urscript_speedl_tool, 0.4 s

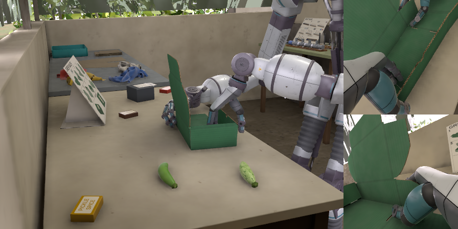R 18 489 1539, 9 53 -84, -85 -39 -34, 24, tips 31 42 150, 30 86 155, 6 87 154. L 203 456 1331, 25 96 -15, 93 -28 -25, 58, tips 21 -19 153, 30 -97 154, 5 -98 154. Base. Camera 1285, -1 28 96, 100 3 0

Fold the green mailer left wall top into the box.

speedl(in_tool([0.000, 0.000, 0.000, 0.00, 0.00, 0.00]), a=5) # right
rq_move(174) # right
set_thumb([0.000, 0.000, 0.000]) # right
set_index([0.000, 0.000, 0.000]) # right
set_middle([0.000, 0.000, 0.000]) # right
speedl(in_tool([-0.022, 0.018, 0.005, 0.13, -0.12, 0.49]), a=5) # left
rq_move(118) # left
set_thumb([0.000, 0.008, 0.000]) # left
set_index([0.000, -0.006, 0.000]) # left
set_middle([-0.001, -0.010, 0.000]) # left
set_base([0.000, 0.000, 0.000])
